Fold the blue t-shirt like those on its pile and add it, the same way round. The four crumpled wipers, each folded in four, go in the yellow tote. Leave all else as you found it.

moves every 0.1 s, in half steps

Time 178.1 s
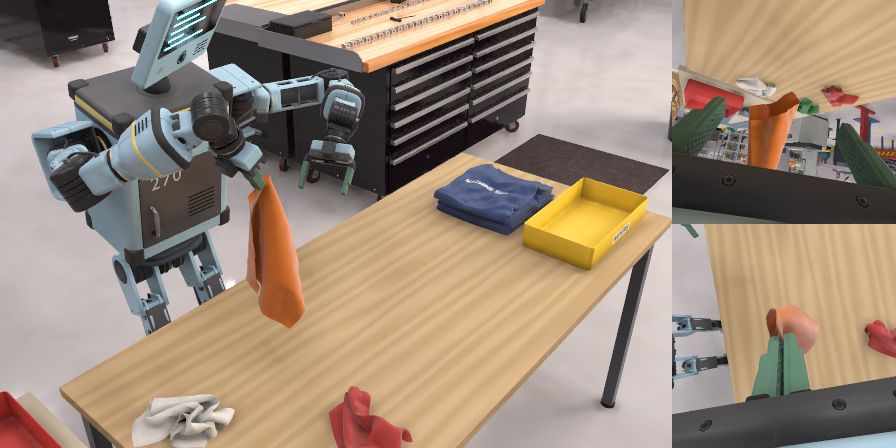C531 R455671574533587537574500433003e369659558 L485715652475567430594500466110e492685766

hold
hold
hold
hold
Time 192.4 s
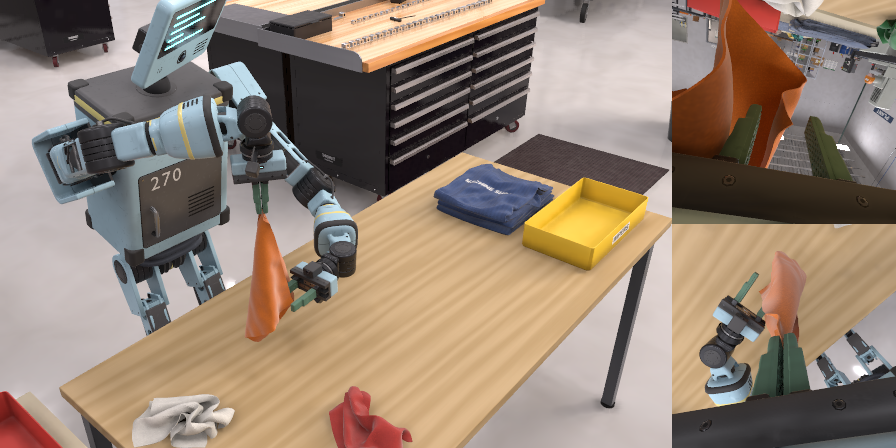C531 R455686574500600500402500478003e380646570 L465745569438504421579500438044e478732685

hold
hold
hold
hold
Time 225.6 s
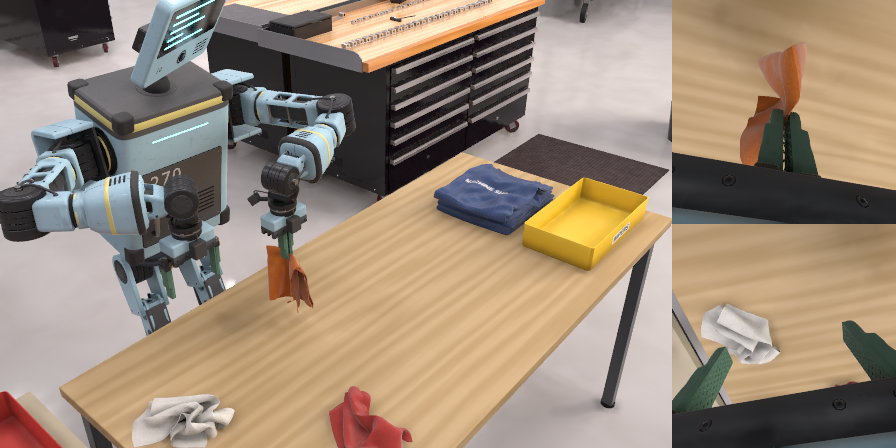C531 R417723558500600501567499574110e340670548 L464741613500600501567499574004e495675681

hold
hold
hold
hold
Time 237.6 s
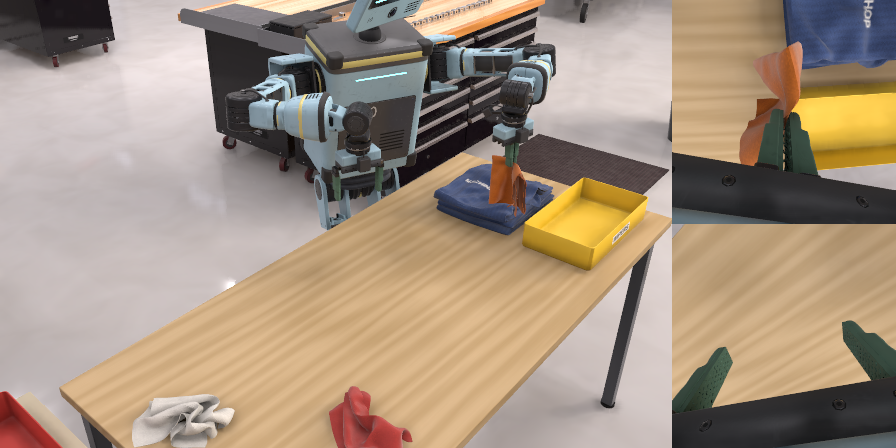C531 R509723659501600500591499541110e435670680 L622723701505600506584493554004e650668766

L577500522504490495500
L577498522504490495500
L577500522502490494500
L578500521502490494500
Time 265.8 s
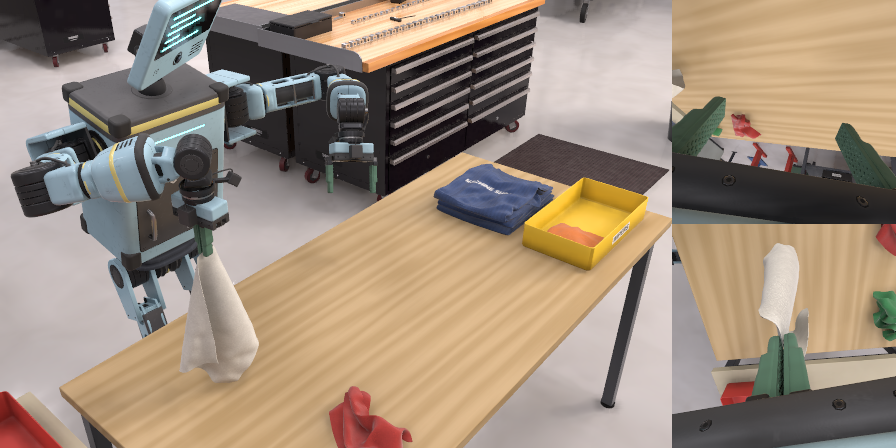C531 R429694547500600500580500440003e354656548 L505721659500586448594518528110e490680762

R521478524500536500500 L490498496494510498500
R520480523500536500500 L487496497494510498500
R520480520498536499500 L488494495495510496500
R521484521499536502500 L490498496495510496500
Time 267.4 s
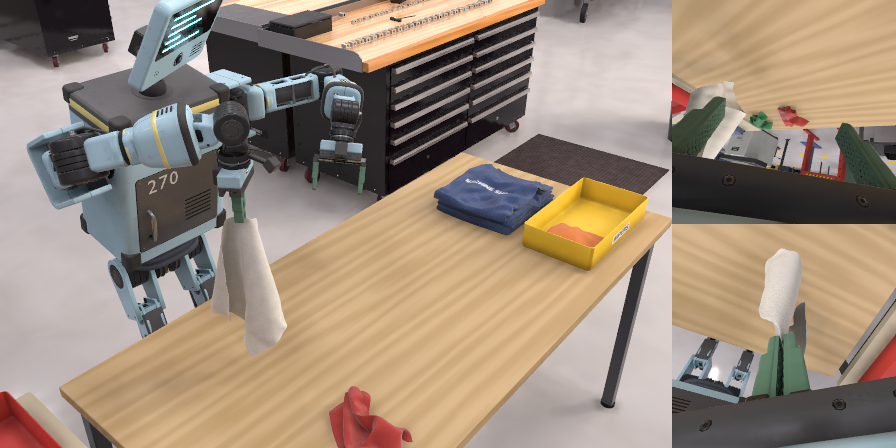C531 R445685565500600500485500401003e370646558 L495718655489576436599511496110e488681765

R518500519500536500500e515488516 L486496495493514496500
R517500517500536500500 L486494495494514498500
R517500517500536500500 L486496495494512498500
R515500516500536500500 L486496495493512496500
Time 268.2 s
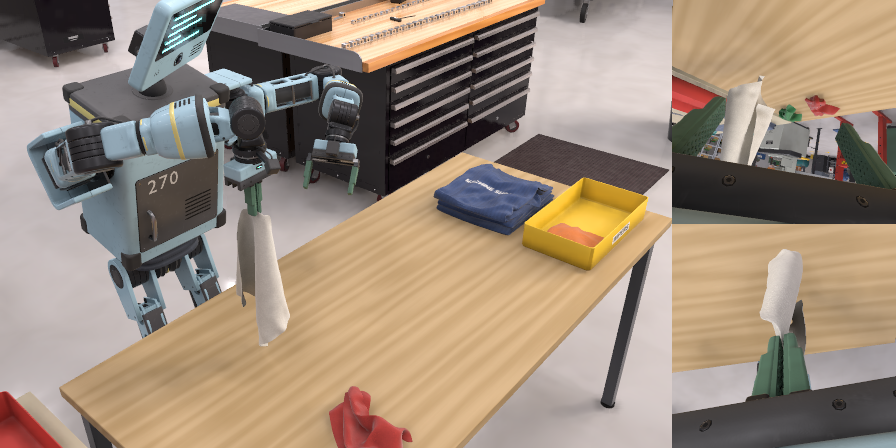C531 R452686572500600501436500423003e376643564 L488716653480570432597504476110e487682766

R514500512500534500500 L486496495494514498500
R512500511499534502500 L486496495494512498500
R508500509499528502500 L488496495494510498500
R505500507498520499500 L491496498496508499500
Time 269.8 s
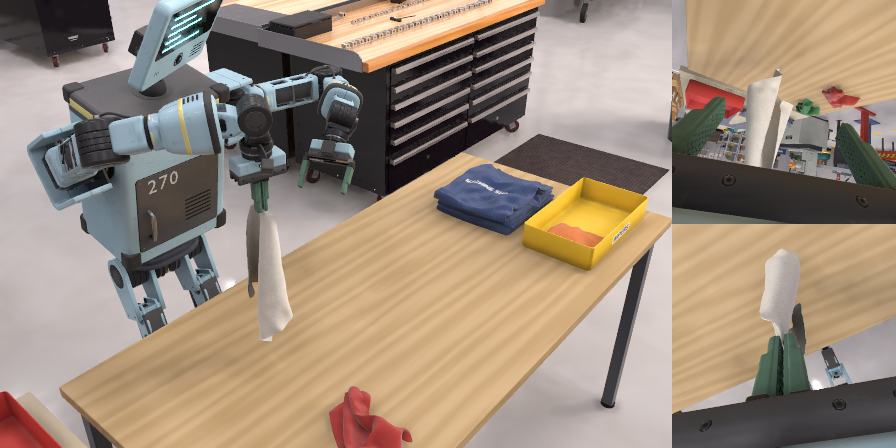C531 R455686575500600500416500445003e379642567 L485715652474567430594501466110e487682766

hold
hold
hold
hold
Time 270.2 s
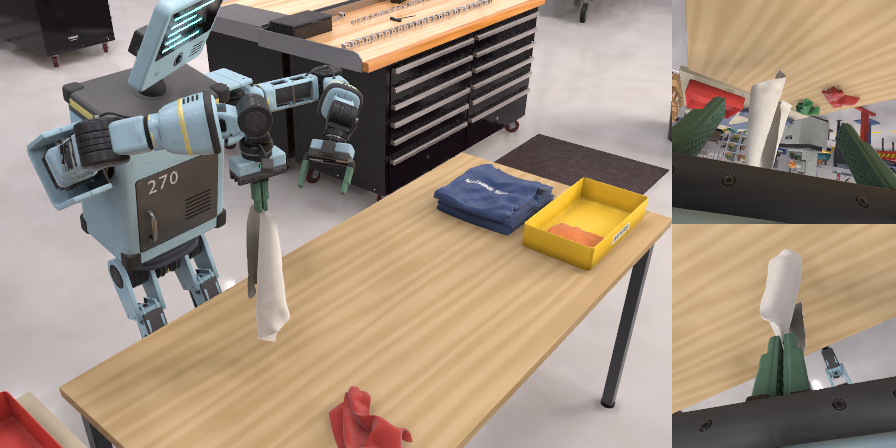C531 R455686575500600500416500445003e379642567 L485715652474567430594500466110e487682766

hold
hold
hold
hold
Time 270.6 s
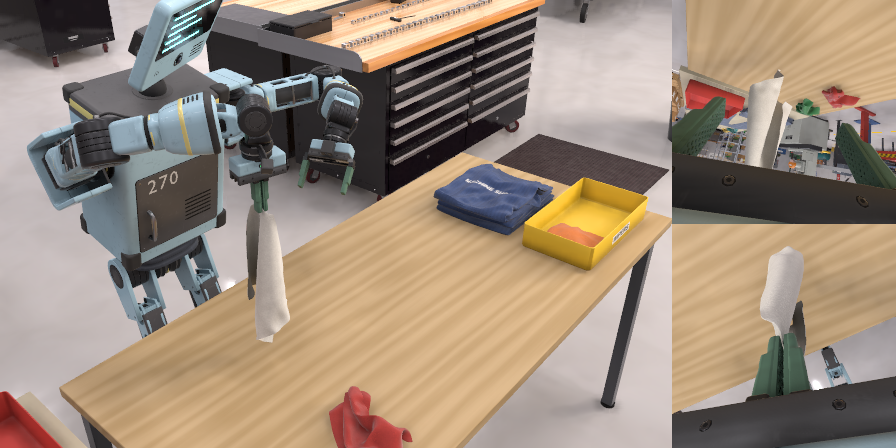C531 R455685575500600500416500445003e379642567 L485715652474567430594500466110e487682766

hold
hold
hold
hold
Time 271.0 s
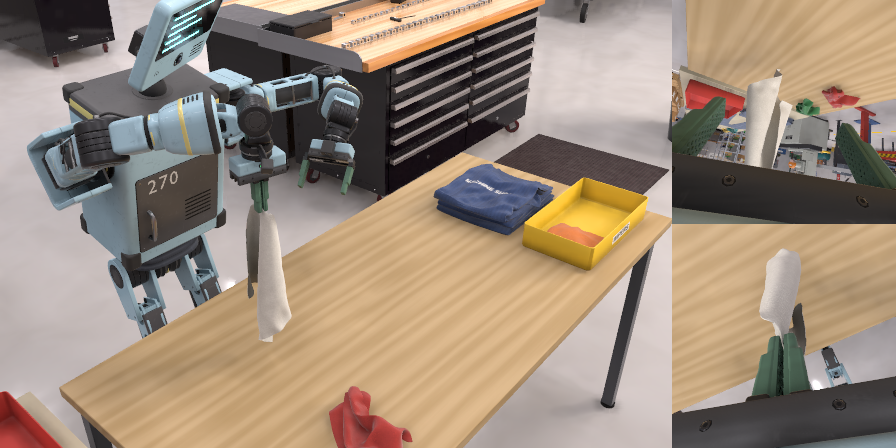C531 R455685575500600500416500445003e379642567 L485715652474567430594500466110e487682766

hold
hold
hold
hold
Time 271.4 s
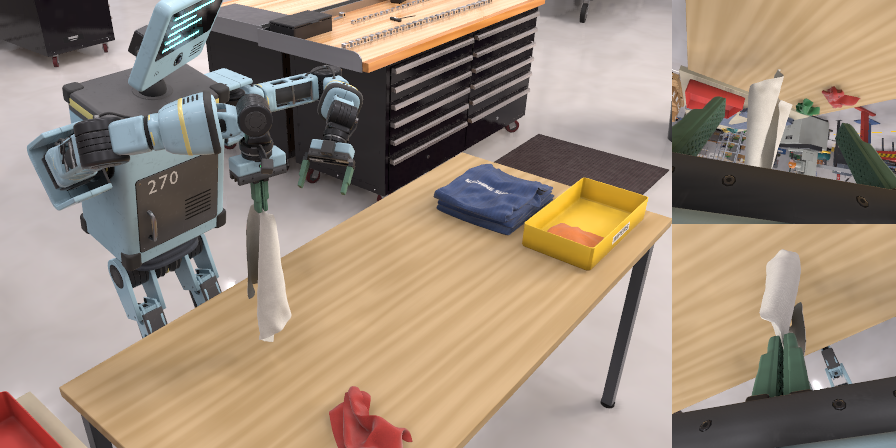C531 R455685575500600500416500445003e379642567 L485715652474567430594500466110e487682766

hold
hold
hold
hold
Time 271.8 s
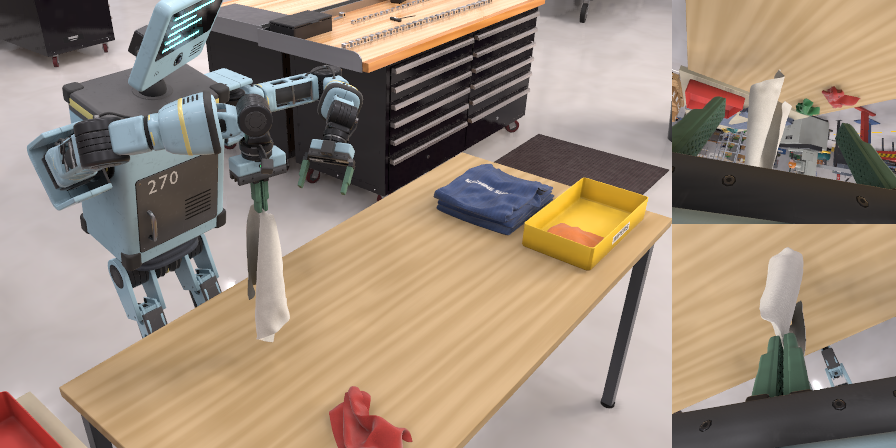C531 R455685575500600500416500445003e379642567 L485715652474567430594500466110e487682766

hold
hold
hold
hold
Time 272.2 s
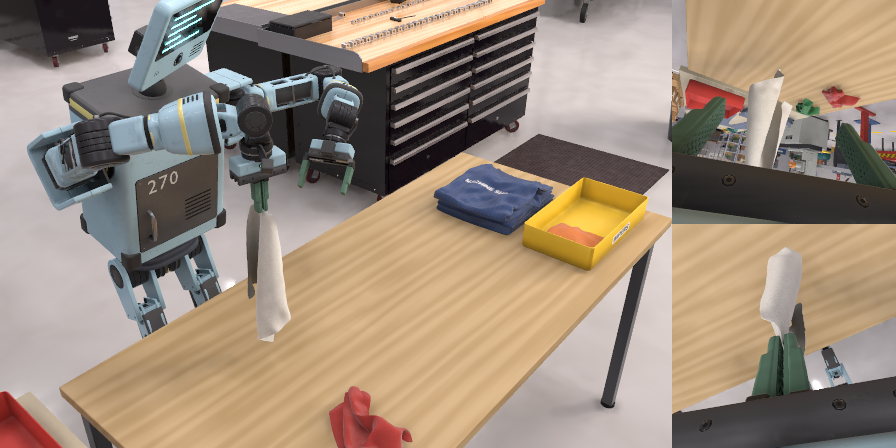C531 R455685575500600500416500445003e379642567 L485715652474567430594500466110e487682766

hold
hold
hold
hold
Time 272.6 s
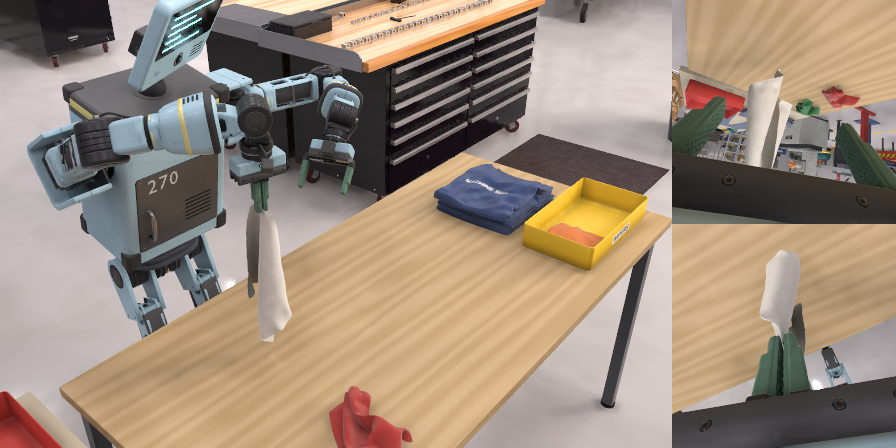C531 R455685575500600500416500445003e379642567 L485715652474567430594500466110e487682766

hold
hold
hold
hold
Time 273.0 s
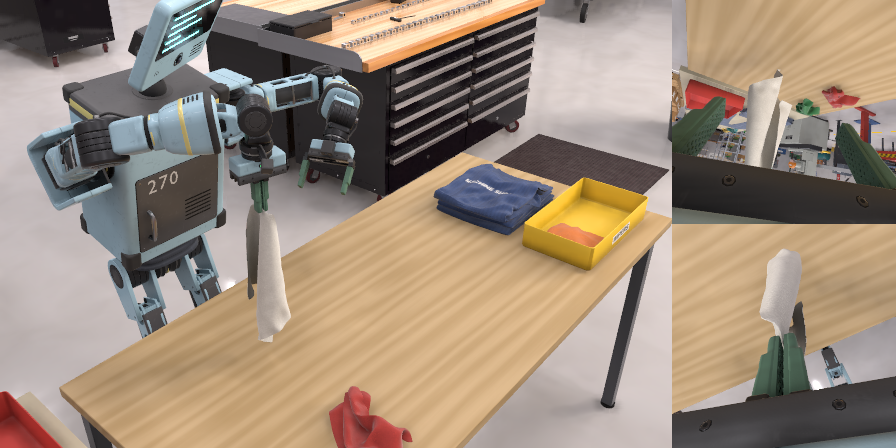C531 R455685575500600500416500445003e379642567 L485715652474567430594500466110e487682766

hold
hold
hold
hold
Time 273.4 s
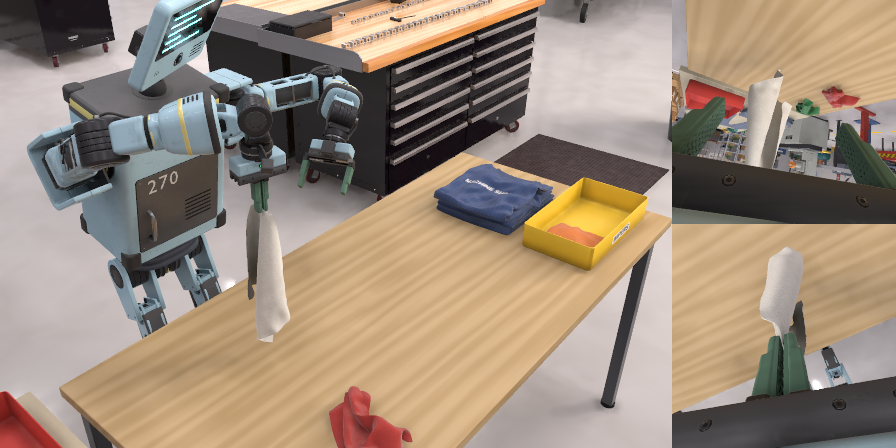C531 R455685575500600500416500445003e379642567 L485715652474567430594500466110e487682766

hold
hold
hold
hold
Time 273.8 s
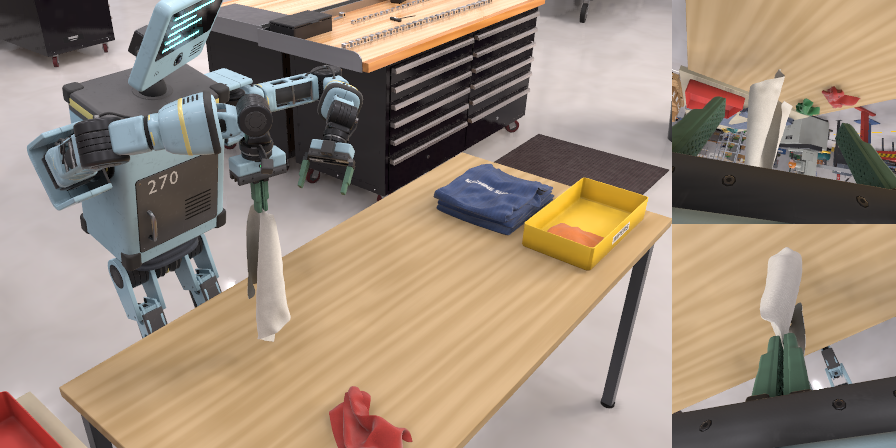C531 R455685575500600500416500445003e379642567 L485715652474567430594500466110e487682766

hold
hold
hold
hold
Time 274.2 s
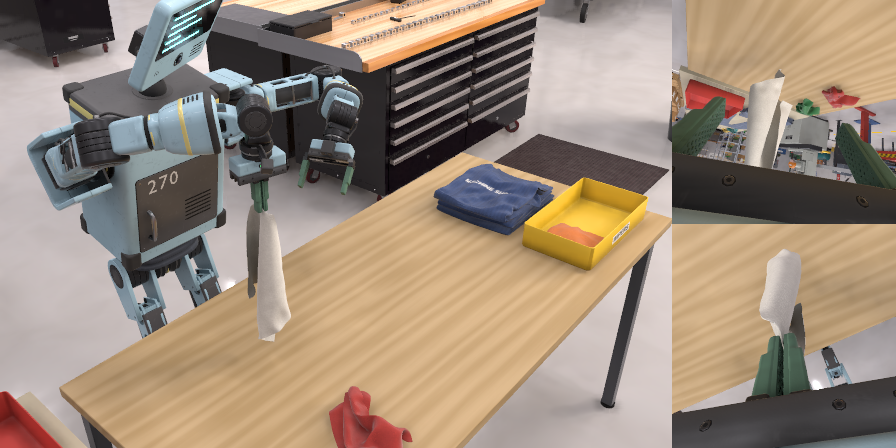C531 R455685575500600500416500445003e379642567 L485715652474567430594500466110e487682766

hold
hold
hold
hold
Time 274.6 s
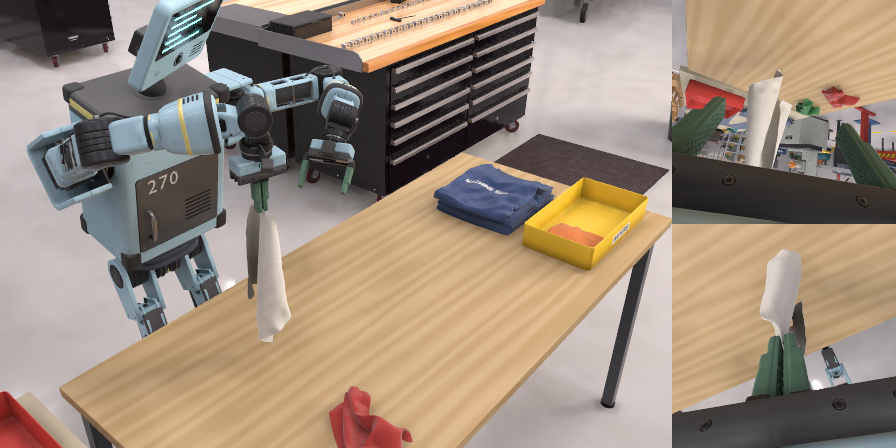C531 R455685575500600500416500445003e379642567 L485715652474567430594500466110e487682766

hold
hold
hold
hold
hold
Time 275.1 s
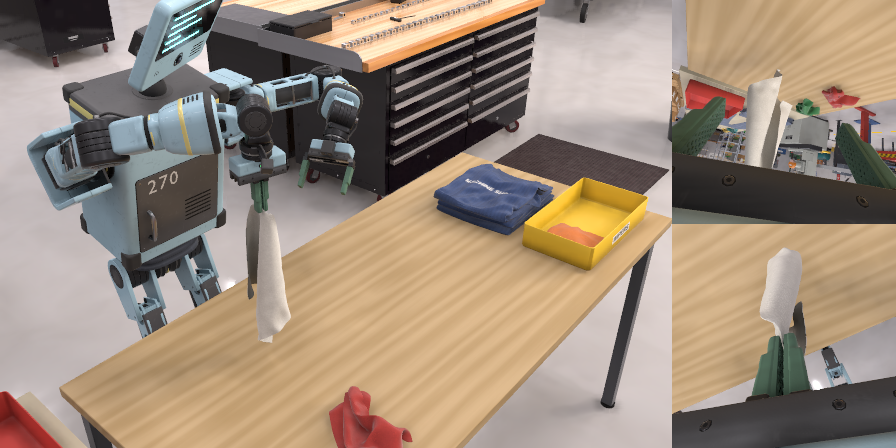C531 R455685575500600500416500445003e379642567 L485715652474567430594500466110e487682766

hold
hold
hold
hold
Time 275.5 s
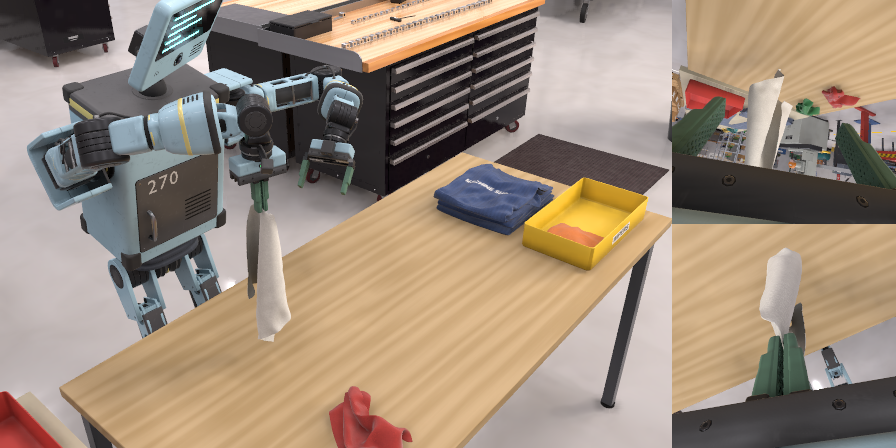C531 R455685575500600500416500445003e379642567 L485715652474567430594500466110e487682766

hold
hold
hold
hold
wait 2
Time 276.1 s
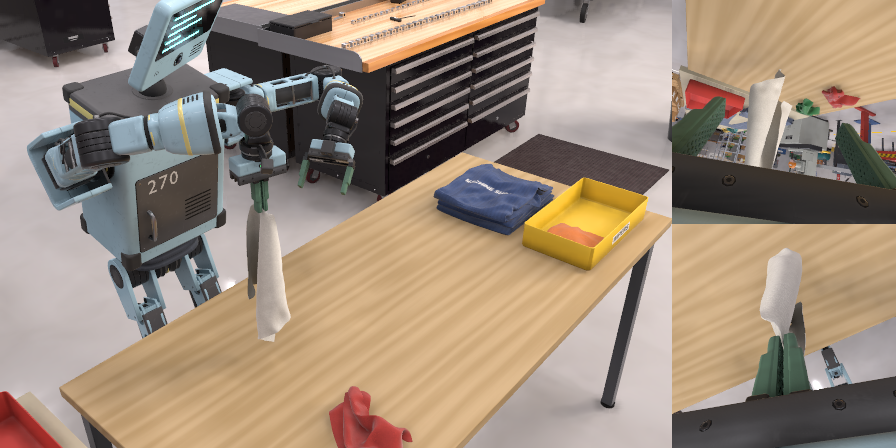C531 R455685575500600500416500445003e379642567 L485715652474567430594500466110e487682766

hold
hold
hold
hold
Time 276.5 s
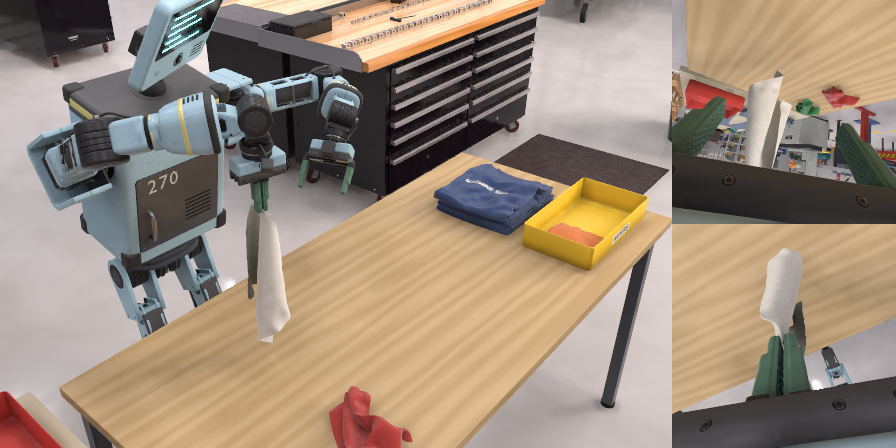C531 R455685575500600500416500445003e379642567 L485715652474567430594500466110e487682766

hold
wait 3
L496512480494500500460e507496492
L493524459489500504460
L490534435482502505460
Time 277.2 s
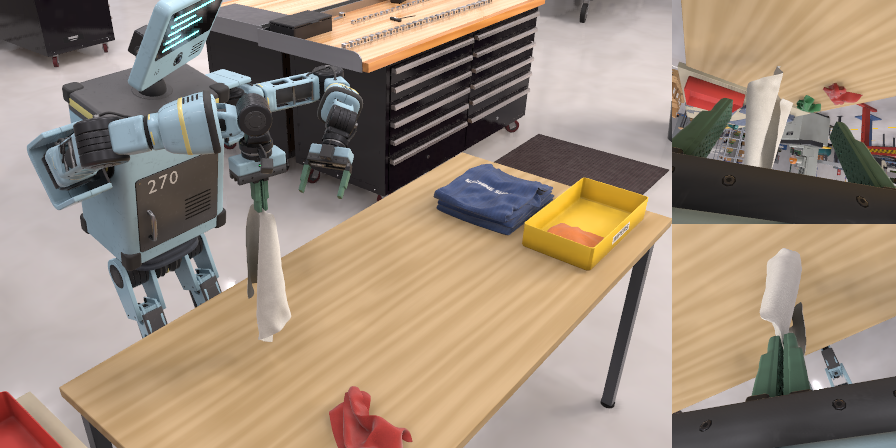C531 R455685575500600500416500445003e379642567 L484717648474564428594500466090e489682763

L486544419476502509460
L483548410474500509460
L481546409472500510469
L480544408469500510500
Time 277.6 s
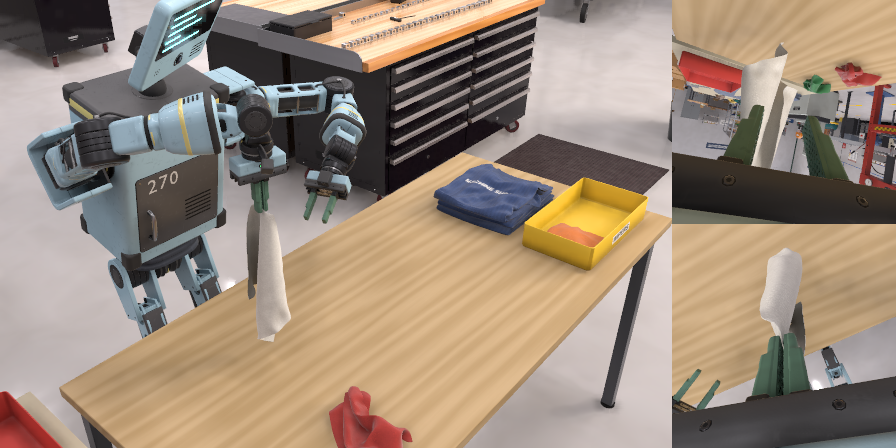C531 R455686575500600500416500445003e379642567 L481727630469548418594500465032e496689750

L480542411469500510500
L481538416471500509500
L481530425474502509500
L483526434479502508500e485582447
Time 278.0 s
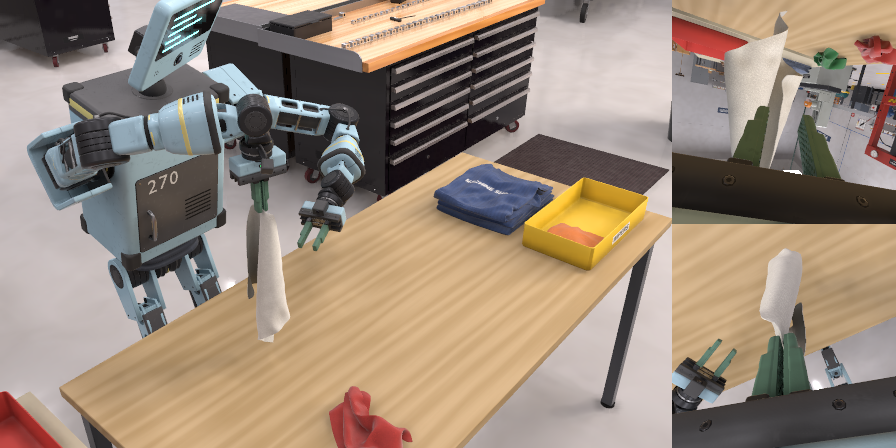C531 R455686575500600500416500445003e379642567 L476735612465528411593500463030e497707736

L484524443483502507500e483570450
L484522443483502507500
L482524444483502507500
L482520444483502507500
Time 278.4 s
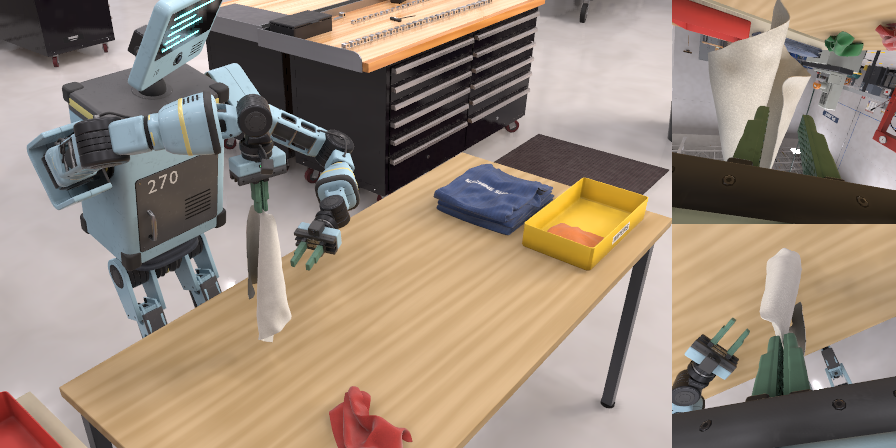C531 R455686575500600500416500445003e379642567 L473741600462516409592500461030e491723725

L481518446483502507500
L483514456485502505500
L488508468489502504500
L493504483495500503500
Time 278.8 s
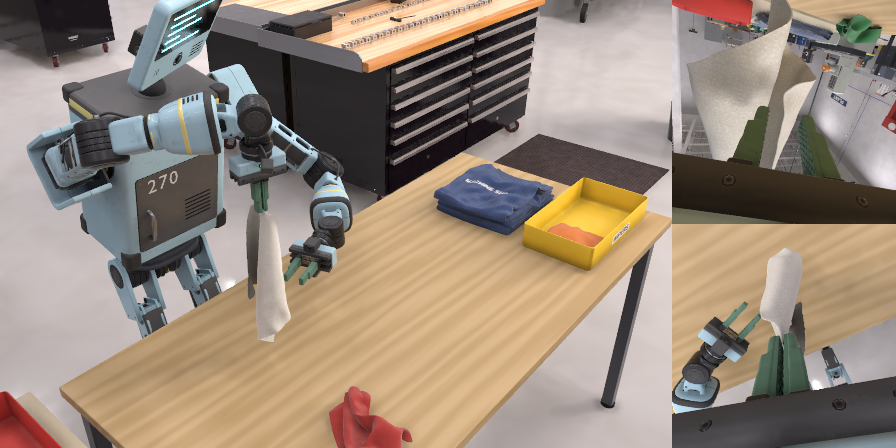C531 R455686575500600500416500445003e379642567 L469744590459504409591499459030e483735716

hold
hold
hold
hold
hold
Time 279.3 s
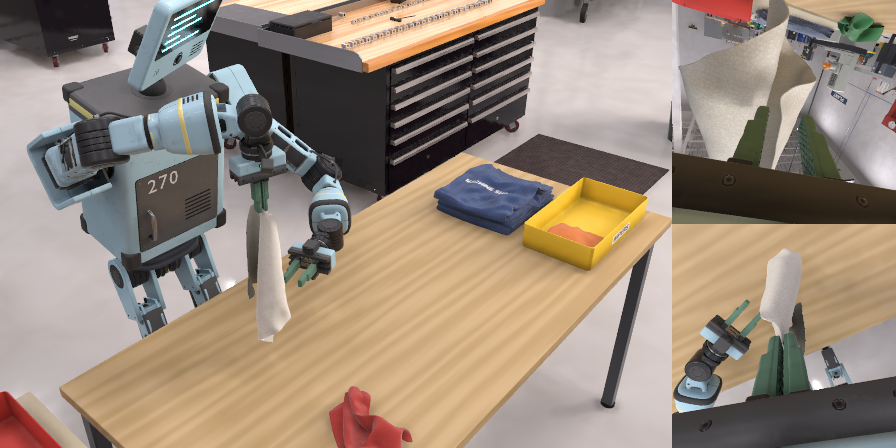C531 R455685575500600500416500445003e379642567 L469744589460503408592500460030e482736715

L498500493
L493500483
L488500474e503496476
L485498468
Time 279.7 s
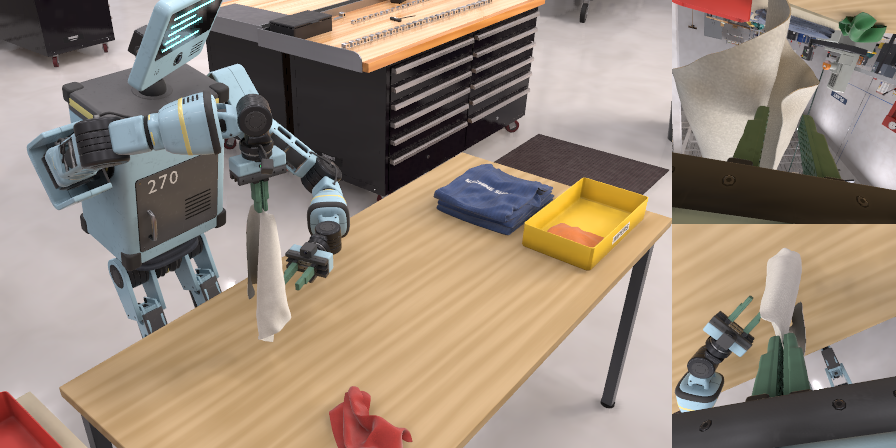C531 R455686575500600500416500445003e379642567 L467744585460503408592500460030e482736712

L485498466
L485500466
L485500466
L484500467
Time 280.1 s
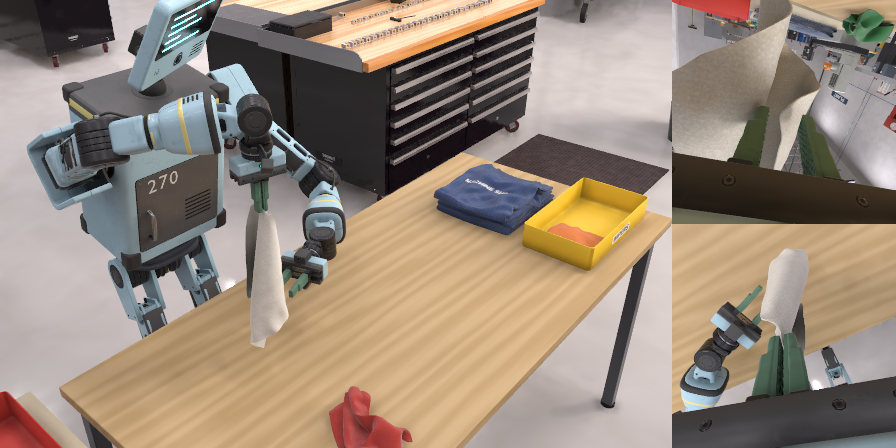C531 R455685575500600500416500445003e379642567 L464744578460503408592500460030e481736705

L487500472
L490500481
L495500490
hold
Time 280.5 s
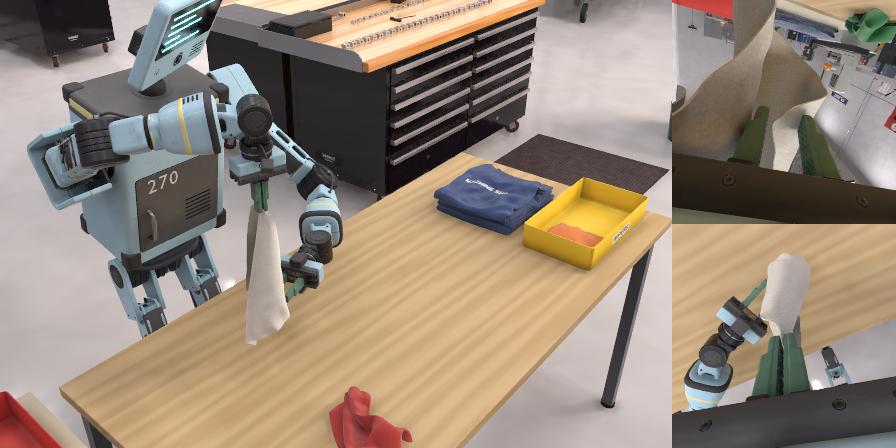C531 R455685575500600500416500445003e379642567 L462744574460503408592500460030e480736701

hold
hold
hold
hold
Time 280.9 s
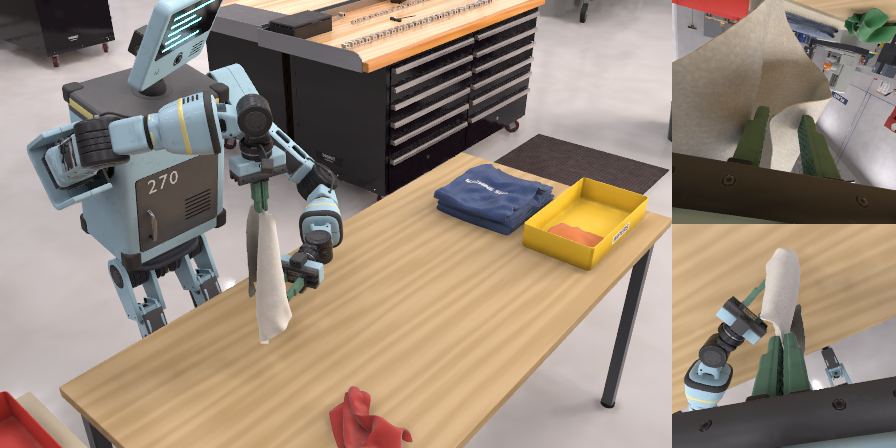C531 R455685575500600500416500445003e379642567 L462744574460503408592500460030e480736701

hold
hold
hold
hold
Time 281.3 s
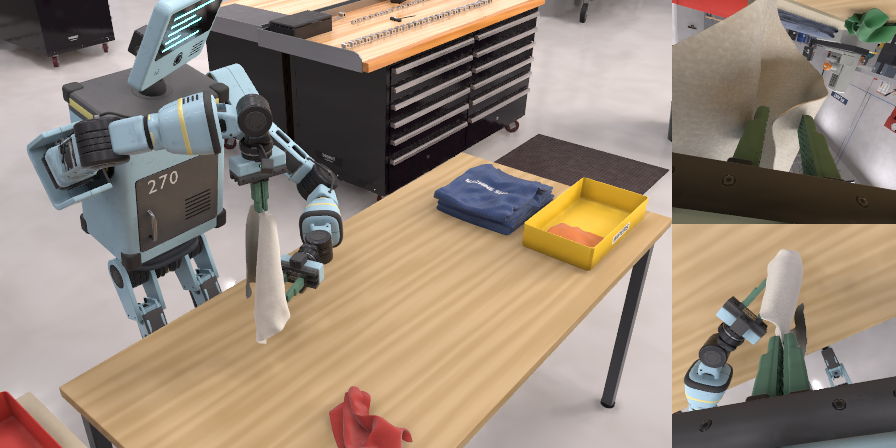C531 R455685575500600500416500445003e379642567 L462744574460503408592500460030e480736701

hold
hold
hold
hold
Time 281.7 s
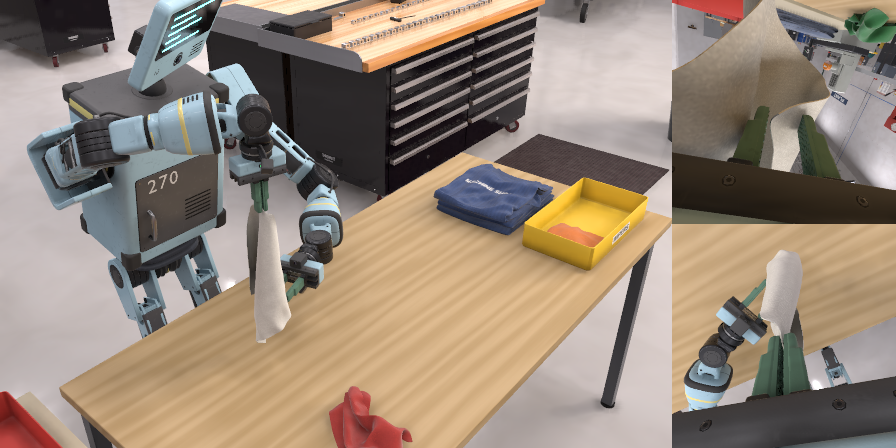C531 R455685575500600500416500445003e379642567 L462744574460503408592500460030e480736701

hold
hold
hold
hold
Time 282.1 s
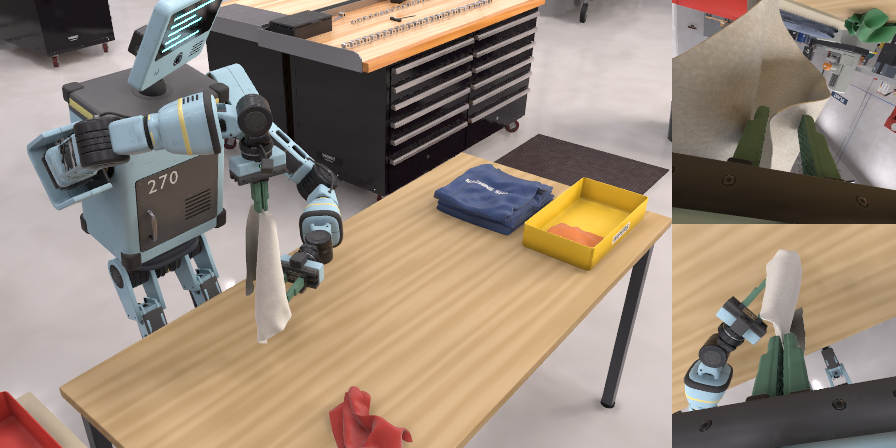C531 R455685575500600500416500445003e379642567 L462744574460503408592500460030e480736701

hold
hold
hold
L500500500500502500490
